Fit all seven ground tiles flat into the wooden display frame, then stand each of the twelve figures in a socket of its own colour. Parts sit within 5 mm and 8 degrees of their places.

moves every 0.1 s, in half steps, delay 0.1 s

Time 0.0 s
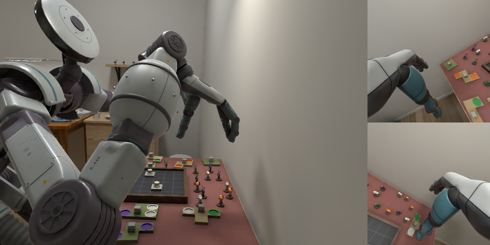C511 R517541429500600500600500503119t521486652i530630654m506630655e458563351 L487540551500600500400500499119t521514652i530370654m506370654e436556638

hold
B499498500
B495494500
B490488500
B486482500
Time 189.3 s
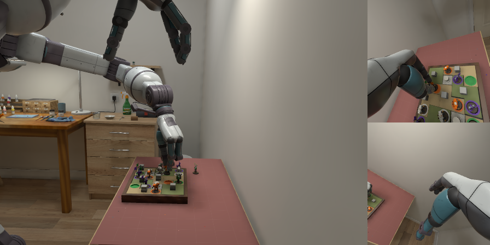C511 R481490382500600500600500503119t521486652i530630654m506630655e416514308 L489579458500600500446500584000t522457653i525430655m509446586e415499574

L500524500
L498512500
hold
hold
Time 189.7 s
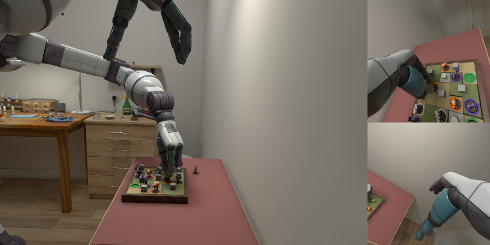C511 R481490382500600500600500503119t521486652i530630654m506630655e416514308 L489582458499600500446500584000t522456653i524429655m509446586e415500573

hold
L506504501506500503500
L508506499510500505500
L509506495508500505500
L507506493
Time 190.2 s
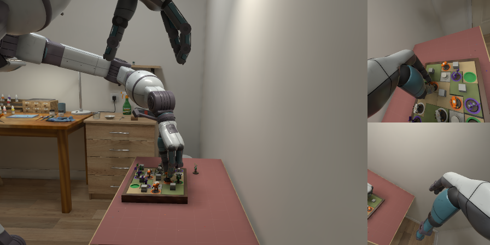C511 R481490382500600500600500503119t521486652i530630654m506630655e416514308 L490583458497600504446495584000t522457653i524428655m509446586e417500571

L507506493
L509508495498500498500
L502508498493500491500
L495506506485500484500
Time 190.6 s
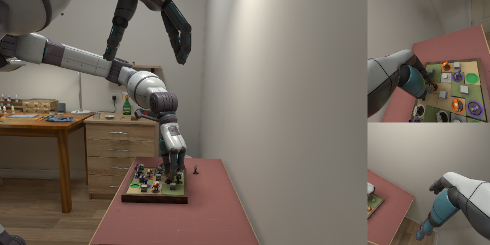C511 R481490382500600500600500503119t521486652i530630654m506630655e416514308 L491585456497600504446496584000t522457653i524428655m509446586e418501570

L489504511482500480500
L489504511482500482500t500498500
L491504507487500489500t500499500i500501500
Lt500501500i500499500
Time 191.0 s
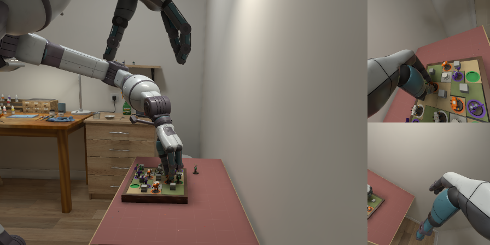C511 R481490382500600500600500503119t521486652i530630654m506630655e416514308 L490585458509599492446512584000t522457653i524428655m509446586e410505577

hold
Lt500501500i500499500
Lt500501500i500499500
Lt500503500i499497500
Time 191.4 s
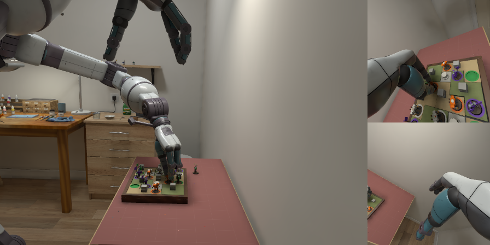C511 R481490382500600500600500503119t521486652i530630654m506630655e416514308 L490585458510599491447513583001t521458653i524427655m509446586e409505577

Lt500504500i499496500
Li499495500m500500502
Lm500500503
Lm500501504
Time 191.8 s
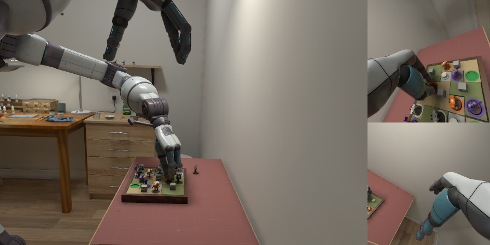C511 R481490382500600500600500503119t521486652i530630654m506630655e416514308 L490585458510599491447513583007t521462653i523423655m509446587e409505577

Li500499500m500500503
Lm500500503
hold
L502498500
hold
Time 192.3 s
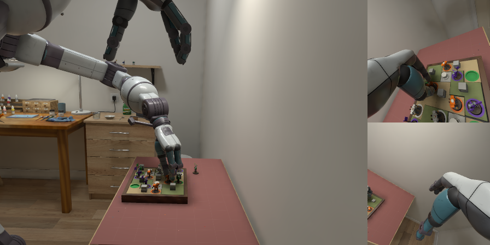C511 R481490382500600500600500503119t521486652i530630654m506630655e416514308 L490585458510599491447513583008t521462653i523421655m509446592e409505577

L500494500m500500501
L498478500
L502458500
L510450505e503470506
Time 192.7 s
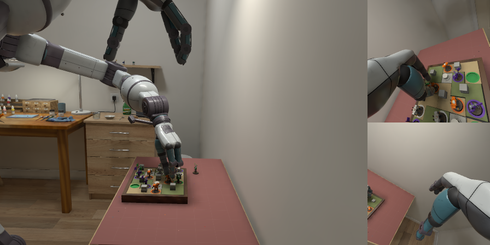C511 R481490382500600500600500503119t521486652i530630654m506630655e416514308 L490581458511599491446513583008t521462653i523421655m509446593e409503578

L515458512e504470504
L513474509
L506490505
hold
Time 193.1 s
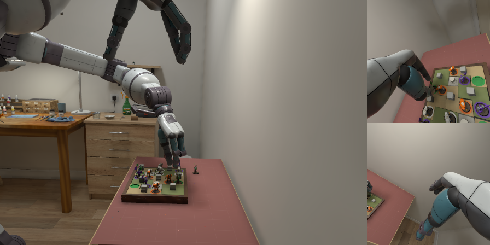C511 R481490382500600500600500503119t521486652i530630654m506630655e416514308 L492575459510599491447513583008t521462653i523421655m509446593e410499578

hold
L512490519502482502500t500502500i500499500
L524482541504462504500
L534478560504446504500
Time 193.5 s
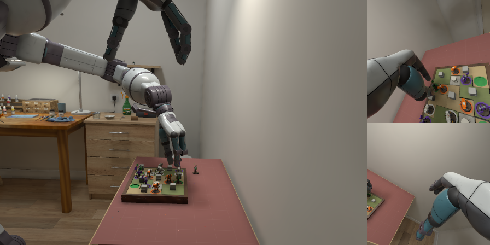C511 R481490382500600500600500503119t521486652i530630654m506630655e416514308 L495573463510599493436511576010t521463653i523421655m509446593e408499580

L538482566504438504500i500499500
L541488572503434506500
L543494573503432506500e496508504
L543498573503432506500e502508496
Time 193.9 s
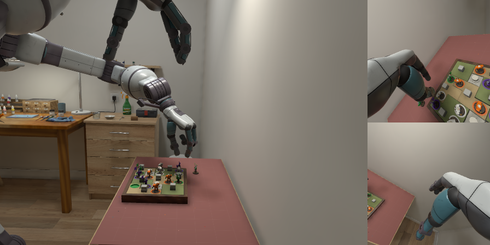C511 R481490382500600500600500503119t521486652i530630654m506630655e416514308 L502570478506600498409506541010t521464653i523420655m509446593e405501582

L543502571501432506500e507510493
L543504573501432506500e509510487
L539512570501436506500e514512483
L534520558502446504500e514514483
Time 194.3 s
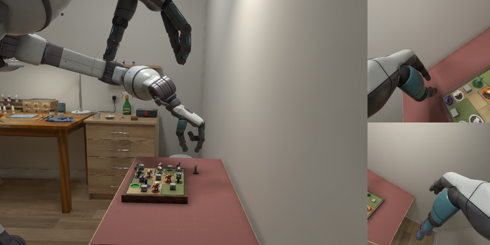C511 R481490382500600500600500503119t521486652i530630654m506630655e416514308 L511571493502600499400501495011t521464653i523420655m509446593e407503580

L524538543502460502500
L514544523502478500500
L505542509502492500500
L500526500
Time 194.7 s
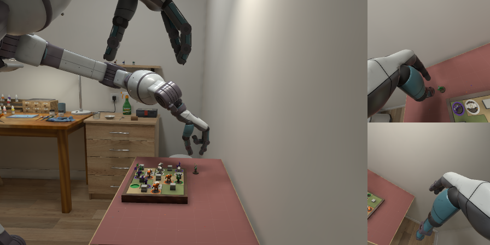C511 R481490382500600500600500503119t521486652i530630654m506630655e416514308 L514579499500600500403500477011t521464653i523420655m509446593e408507577

hold
hold
L501520490500508500500
L504536482500514500500
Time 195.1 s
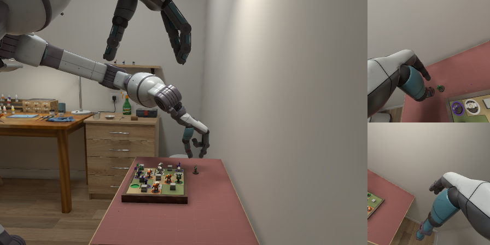C511 R481490382500600500600500503119t521486652i530630654m506630655e416514308 L514581498500600500402500479011t521464653i523420655m509446593e408508577

L504546482500512500500e505512490
L503538490500506500500
L500532498
L500522500
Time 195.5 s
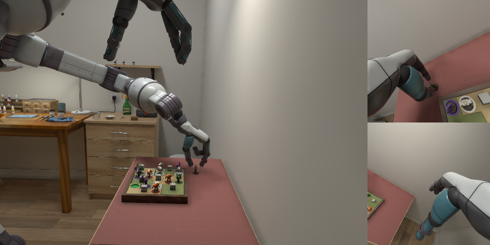C511 R481490382500600500600500503119t521486652i530630654m506630655e416514308 L515589495500600500401500484011t521464653i523420655m509446593e409511575

L498512500
hold
hold
Lt500499500i500502500
Lt500496500i500505500
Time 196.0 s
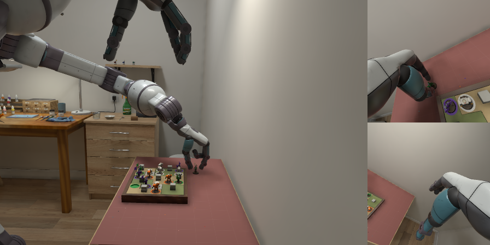C511 R481490382500600500600500503119t521486652i530630654m506630655e416514308 L514591495500600500401500484010t521464653i523420655m509446593e409512575

hold
Lt500496500i500505500
Lt500497500i501505500
Lt500497500i501505500
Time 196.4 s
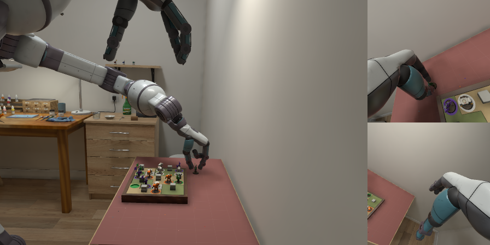C511 R481490382500600500600500503119t521486652i530630654m506630655e416514308 L514591495500600500401500484003t521459653i524426655m509446593e409512575

Lt500497500i501506500
Lt500496500i501505500
Li500505500
Lt500499500i500502499
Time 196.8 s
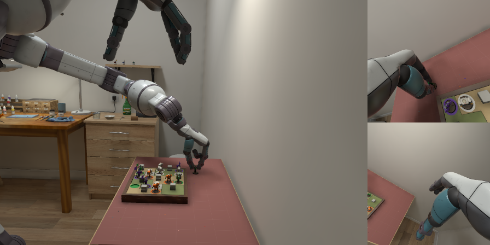C511 R481490382500600500600500503119t521486652i530630654m506630655e416514308 L514591495500600500401500484000t521457653i525431656m509446593e409512575

L500498500t500498499i500503498m500500497
L500484500m500500496
L502464500
L500442500i500502500m500500497
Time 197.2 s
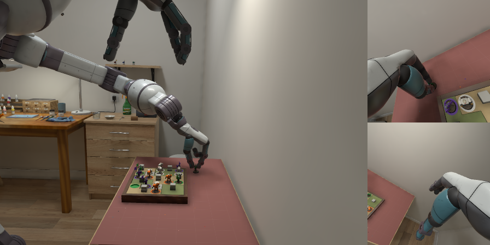C511 R481490382500600500600500503119t521486652i530630654m506630655e416514308 L514587495500600500401500484000t521457653i525431655m509446589e409511575

L500432500e501468512
L500442500
L500462500
L500484500i501504499m500500499
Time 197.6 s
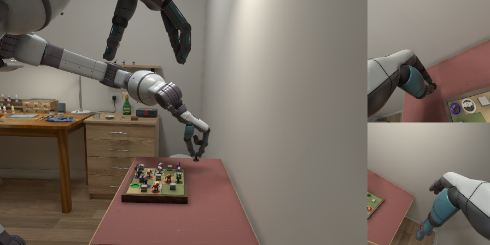C511 R481490382500600500600500503119t521486652i530630654m506630655e416514308 L514576495500600500401500484000t521457653i524431655m509446588e409506577

hold
hold
hold
L480492482500512502500
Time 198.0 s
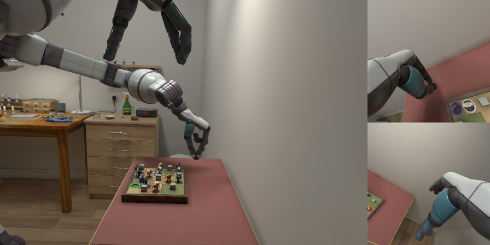C511 R481490382500600500600500503119t521486652i530630654m506630655e416514308 L514575496500600500401500484000t521457653i525432655m509446587e409505577

L459486464500524504500
L443480448499532506500
L434482441499536508500e495482512
L430486437499540510500e497482508
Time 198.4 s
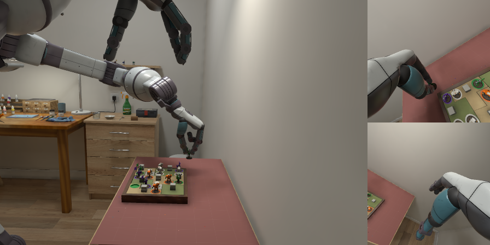C511 R481490382500600500600500503119t521486652i530630654m506630655e416514308 L504572486496600501400496505000t521457653i525432655m509446587e408503579

L430490437499540510500e500486504
L432494435499540510500e504492498
L430498435499540510500e509494495
L430500435501540510500
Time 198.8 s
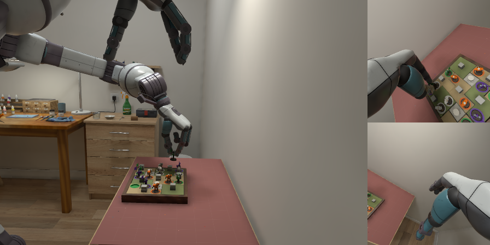C511 R481490382500600500600500503119t521486652i530630654m506630655e416514308 L489571473491600503406491532000t521457653i525432655m509446587e409501579

L430500435501540510500
L430502435503540510500
L430506435503540510500
L428508433503540508500t501497499i500502499e527498473
